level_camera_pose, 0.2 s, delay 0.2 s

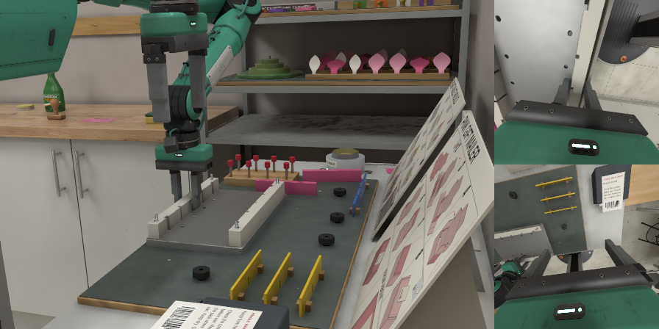R -93 107 739, 0 100 0, -31 0 -95, 110. L -139 361 1095, 0 100 0, -95 0 31, 30. Base. Camera 1231, -1 25 97, 100 4 0
R477527435500600500469500405110 L465590524500600500405500531030 B500500500

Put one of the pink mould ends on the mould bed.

L465589524500600500405500531035
